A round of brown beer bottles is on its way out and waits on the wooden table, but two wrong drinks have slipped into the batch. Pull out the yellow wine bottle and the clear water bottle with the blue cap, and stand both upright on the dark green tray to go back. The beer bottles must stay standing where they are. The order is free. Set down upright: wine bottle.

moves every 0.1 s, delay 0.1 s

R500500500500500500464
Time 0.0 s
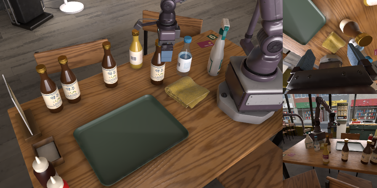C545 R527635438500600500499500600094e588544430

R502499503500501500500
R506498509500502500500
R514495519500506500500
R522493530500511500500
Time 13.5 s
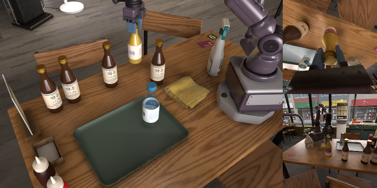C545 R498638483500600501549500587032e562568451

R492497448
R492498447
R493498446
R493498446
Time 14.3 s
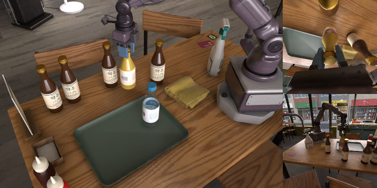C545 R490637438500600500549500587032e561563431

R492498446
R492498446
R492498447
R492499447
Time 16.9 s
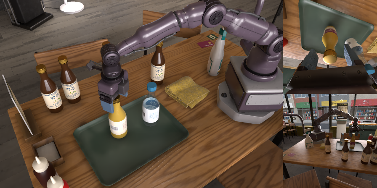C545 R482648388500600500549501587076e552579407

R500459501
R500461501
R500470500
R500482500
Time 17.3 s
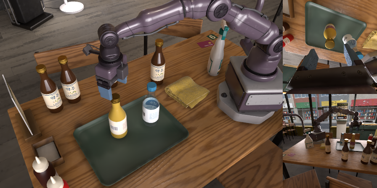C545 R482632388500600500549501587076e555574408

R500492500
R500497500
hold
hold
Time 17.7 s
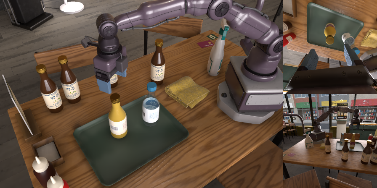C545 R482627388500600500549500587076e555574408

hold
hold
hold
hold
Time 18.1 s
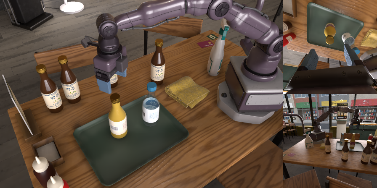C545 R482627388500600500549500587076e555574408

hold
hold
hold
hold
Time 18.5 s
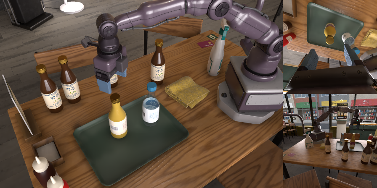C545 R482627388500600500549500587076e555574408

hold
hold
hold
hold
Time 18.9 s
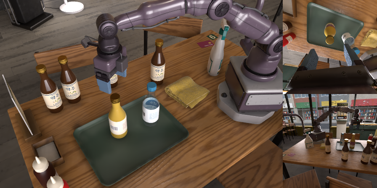C545 R482627388500600500549500587076e555574408

done
